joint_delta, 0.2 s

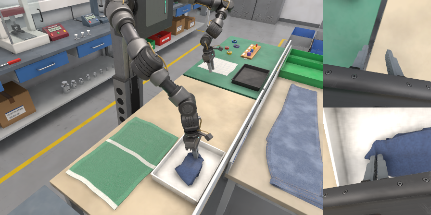R joints 69 32 -117 55 -34 -3 -70, 629 -388 870, 28 0 -96, 17 -98 5, 4. L joints 73 45 -114 125 -62 -50 -11, 406 288 975, 34 3 -94, 9 -100 0, 40. Torso joints 944. Base. Camera 848 -1076 1692, -42 67 -61, 84 55 3

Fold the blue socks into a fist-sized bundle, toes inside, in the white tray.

R496499499489505506495496 L501498500499498502502500 B500500500
